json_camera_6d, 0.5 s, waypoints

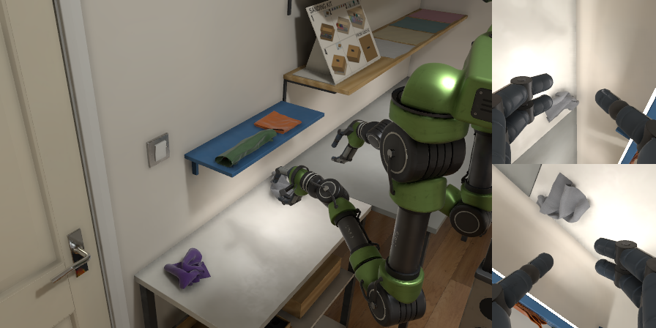R 316 -44 1700, -45 48 75, 5 86 -51, 40, tips 0 -29 146, 12 28 146, -12 28 146. L 109 78 1539, -45 25 86, -44 -90 3, 41, tips 0 30 146, 12 -29 147, -12 -28 147. Camera 1093, 1 -87 -50
{"right": {"position": [0.316, -0.044, 1.700], "rotation": [0.890, 0.193, 0.414, 0.052, 0.857, -0.512], "gripper": 0.040, "thumb": [0.000, -0.029, 0.146], "index": [0.012, 0.028, 0.146], "middle": [-0.012, 0.028, 0.146]}, "left": {"position": [0.109, 0.078, 1.539], "rotation": [-0.778, 0.367, -0.510, -0.443, -0.896, 0.029], "gripper": 0.041, "thumb": [0.000, 0.030, 0.146], "index": [0.012, -0.029, 0.147], "middle": [-0.012, -0.028, 0.147]}}

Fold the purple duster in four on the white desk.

{"right": {"position": [0.324, 0.044, 1.667], "rotation": [0.703, 0.583, 0.408, -0.149, 0.682, -0.717], "gripper": 0.039, "thumb": [0.000, -0.029, 0.145], "index": [0.012, 0.027, 0.146], "middle": [-0.012, 0.028, 0.146]}, "left": {"position": [-0.009, 0.223, 1.452], "rotation": [-0.741, 0.281, -0.610, -0.359, -0.933, 0.007], "gripper": 0.043, "thumb": [0.000, 0.031, 0.146], "index": [0.012, -0.031, 0.147], "middle": [-0.012, -0.030, 0.147]}}
